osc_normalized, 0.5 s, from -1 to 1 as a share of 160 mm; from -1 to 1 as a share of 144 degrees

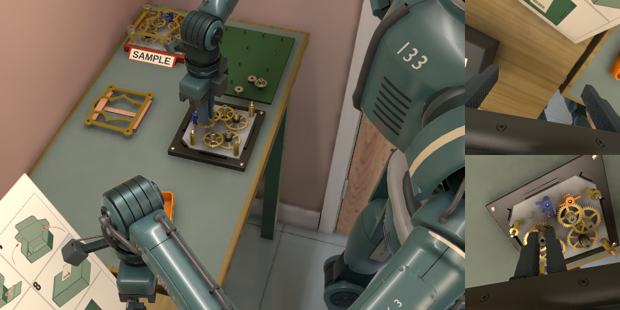R 398 -248 71, -2 0 -100, -46 -89 1, 10. L 456 205 137, 0 0 -100, 0 -100 0, 110. Base. Camera 331 665 940, 1 -68 -73, -100 -3 1

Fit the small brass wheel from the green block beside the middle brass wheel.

[0.001, 0.000, -0.046, 0.000, 0.000, 0.000, 1.00, 0.000, 0.000, 0.000, 0.000, 0.000, 0.000, -1.00, 0.000, 0.000, 0.000]
